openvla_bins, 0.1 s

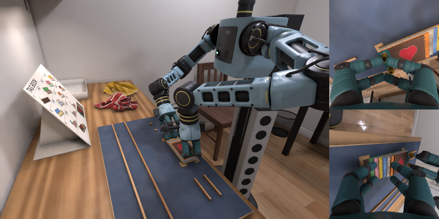R 34 106 702, 28 93 -26, 32 -34 -88, 28, tips 19 -23 131, 19 22 131, -19 22 131, -19 -23 131. L 89 154 592, 9 90 43, -1 -43 90, 4, tips 19 10 108, 19 -10 108, -19 -5 108, -19 6 107. Base. Camera 440, 2 -90 -43

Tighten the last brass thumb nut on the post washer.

128 128 128 128 128 128 72 128 128 128 128 128 128 128 128 128 128 128 128 127 129 126 127 167 147 0 128 128 128 128 128 128 128 128 128 128 128 128 128 128 128
